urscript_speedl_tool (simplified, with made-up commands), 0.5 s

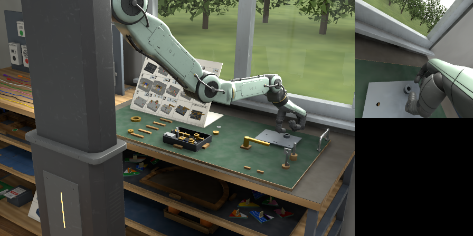R 469 689 1584, 0 100 0, 95 0 32, 17, tips 22 31 129, 23 81 130, 8 53 90, -13 48 80. Base. Camera 735, 0 37 93, 100 -1 0

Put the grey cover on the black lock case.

speedl(in_tool([0.016, -0.002, 0.050, 0.00, 0.00, 0.01]), a=5)
rq_move(209)
set_thumb([0.000, -0.006, 0.001])
set_index([0.000, 0.005, 0.000])
set_middle([0.000, 0.000, 0.000])
set_ring([0.000, 0.000, 0.000])
set_base([0.000, 0.000, 0.000])
